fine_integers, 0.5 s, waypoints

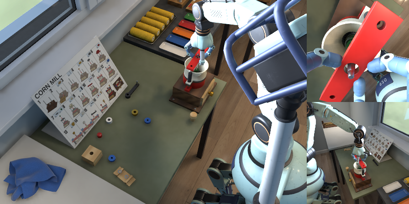R 347 -214 229, -5 0 -100, -100 -1 5, 35, tips 0 -32 133, 18 13 131, -18 13 131. Base. Camera 20 762 1190, 31 -54 -78, -86 -50 0
34683,-21364,22867,22073,-21898,-552,3459,0,-3200,13311,1769,1306,13125,-1753,1310,13122,0,0,0

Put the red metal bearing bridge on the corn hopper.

34723,-21377,22290,22100,-21897,-478,1963,0,-1794,12634,1966,406,12931,-1950,410,12928,36,-8,4
